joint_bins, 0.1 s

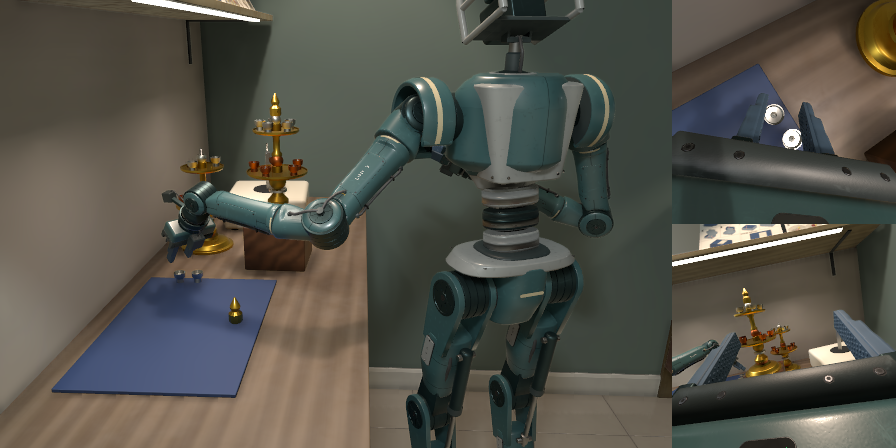R joints 2 24 -53 133 -18 -3 -146, 305 75 306, 46 80 38, 87 -50 1, 110. L joints -28 46 54 78 -118 63 -22, 278 735 77, 54 24 -81, 42 -91 1, 37. Torso joints 496. Base. Camera -1060 800 577, 90 -32 -31, -33 -94 0

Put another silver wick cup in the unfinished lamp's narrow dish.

128 128 128 128 128 128 128 255 129 127 126 127 125 126 131 86 128 128 128 128
